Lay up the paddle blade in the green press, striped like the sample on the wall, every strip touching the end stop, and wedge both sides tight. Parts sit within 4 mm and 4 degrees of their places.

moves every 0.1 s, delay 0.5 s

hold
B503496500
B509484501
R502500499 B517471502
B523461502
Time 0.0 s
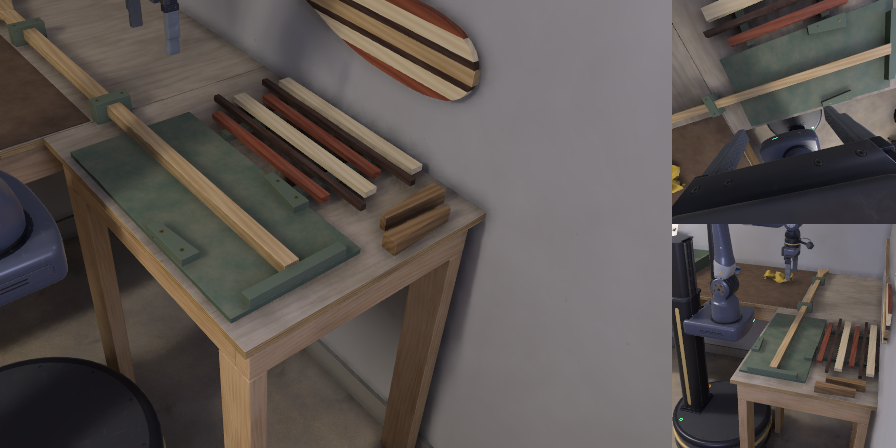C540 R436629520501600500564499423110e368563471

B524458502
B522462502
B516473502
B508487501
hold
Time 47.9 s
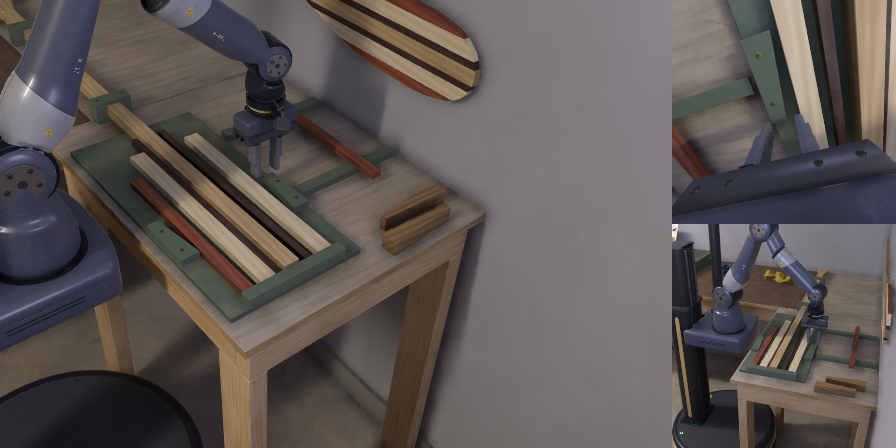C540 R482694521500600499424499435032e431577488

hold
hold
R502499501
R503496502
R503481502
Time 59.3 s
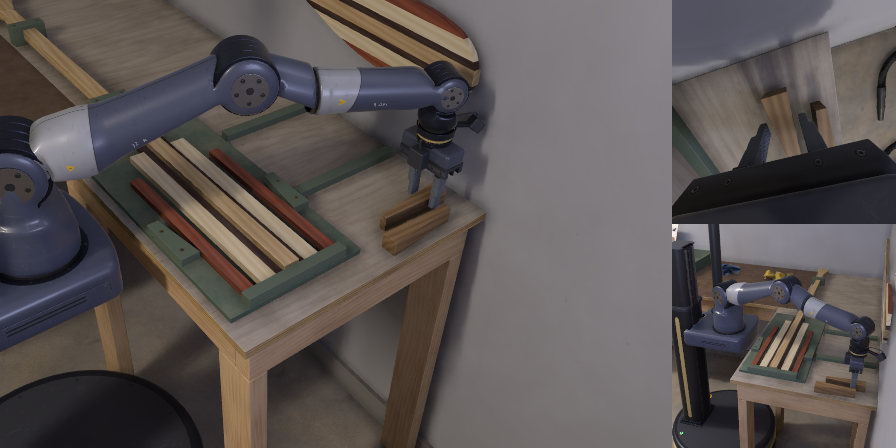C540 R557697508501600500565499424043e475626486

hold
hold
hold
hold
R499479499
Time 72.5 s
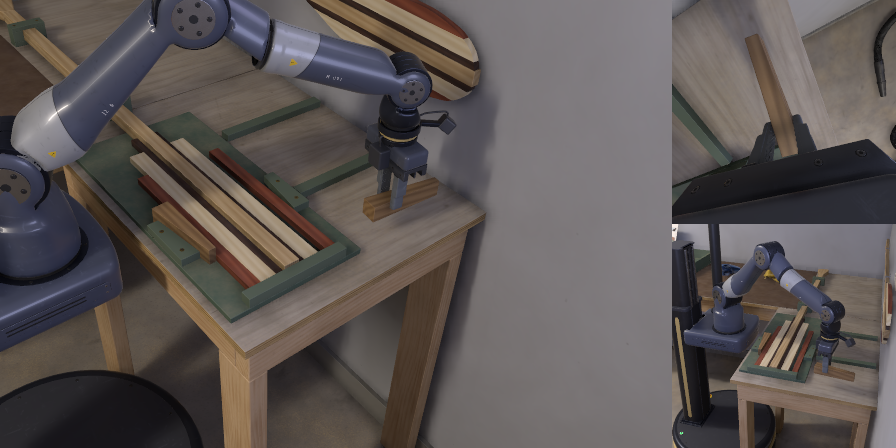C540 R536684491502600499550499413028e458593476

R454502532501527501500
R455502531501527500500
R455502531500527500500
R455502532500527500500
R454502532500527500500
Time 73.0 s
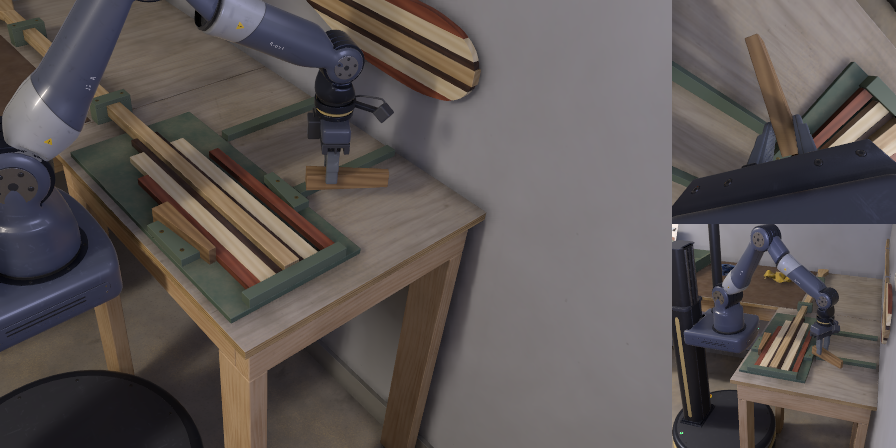C540 R507685510502600499498499400028e440580484

R455502531501527500500
R456502530501526500500
R465501524501521501500
R476500516500515501500
R486500509500509500500
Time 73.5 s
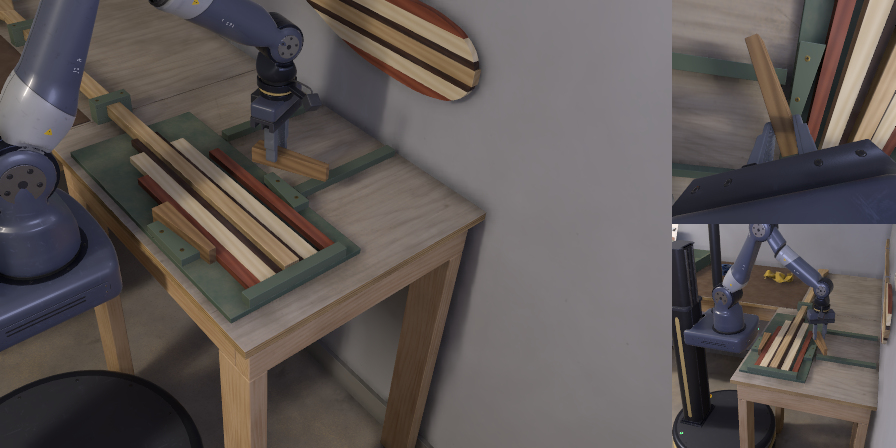C540 R485686525502600499454500411028e429575488

R494500504500504500500
hold
hold
R500499499
hold
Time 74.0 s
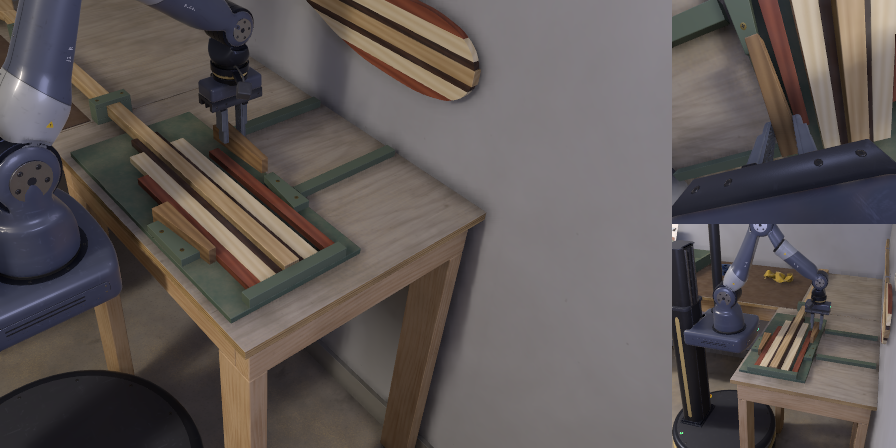C540 R464688539501600499422501437028e420573493

hold
hold
hold
R501500498
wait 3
R501508501
R502516501
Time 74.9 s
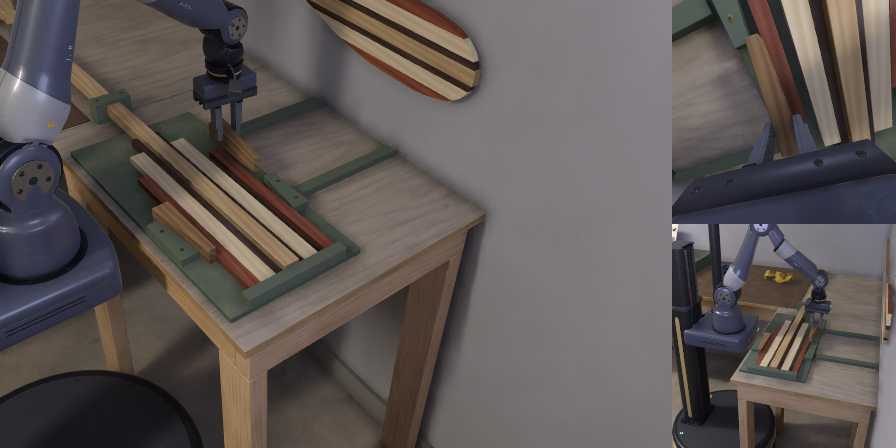C540 R462688540501600499420501440028e419573493

R504515494
R506509484
R512503475
R517500470
R520499466
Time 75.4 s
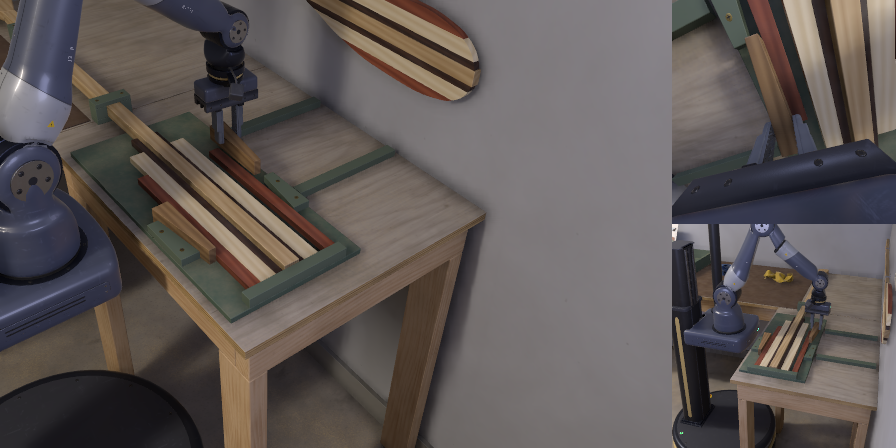C540 R463691540501600499420500440028e421575495

R520499466
R520499469
R518500474
R515500478
R512499483
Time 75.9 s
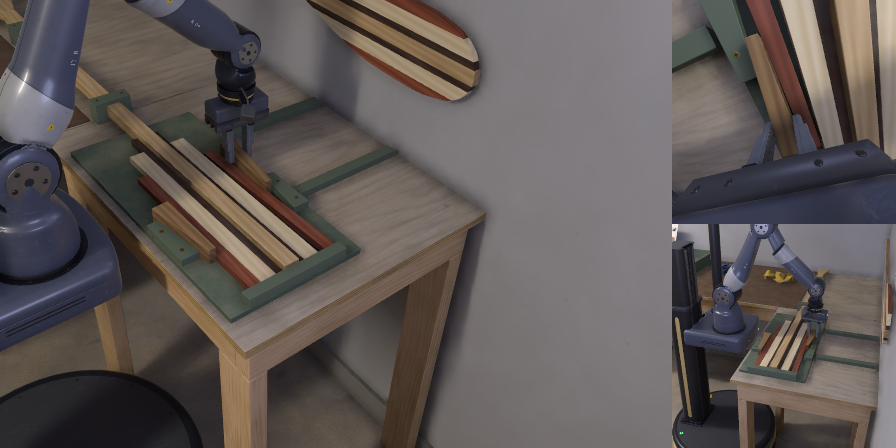C540 R471694527501600500420501440028e425574490

R507499489
R503500495
R501500498
R501499499
hold
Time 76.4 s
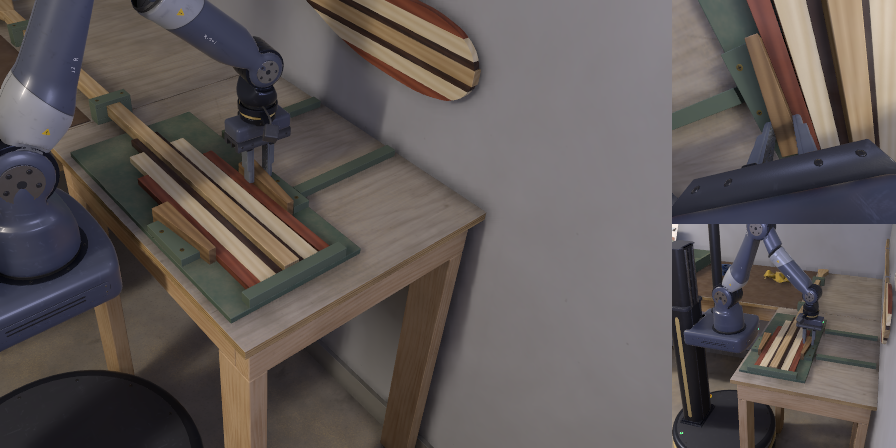C540 R480694515501600499420500440028e429574485

hold
R500499500500500499500
hold
hold
R502499497
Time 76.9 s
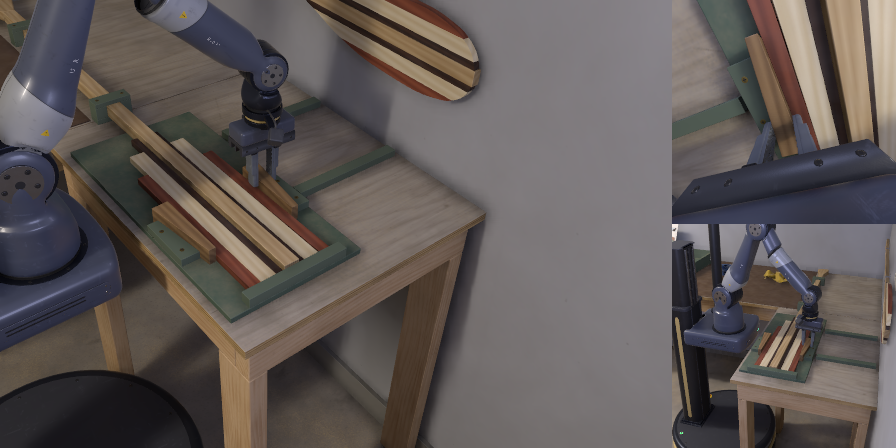C540 R481694513501600499420500440028e430575484

R504499494
R504500494
hold
R501499499
R501499500500500500511
hold
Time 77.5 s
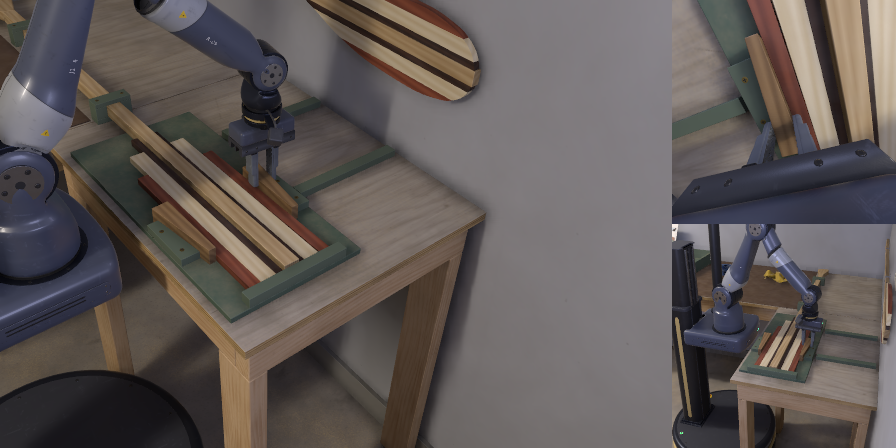C540 R482694513501600499420500440028e430575484

R500500499
hold
hold
hold
R499489500500500499532
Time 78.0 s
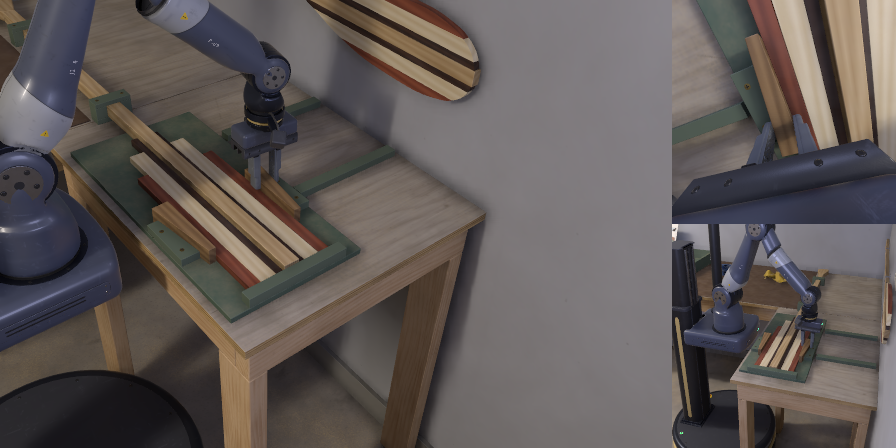C540 R483694511501600499420500440033e431575484

R499477500
R500464500
R500455500
R500451499
R500452499500500501500
R500460500
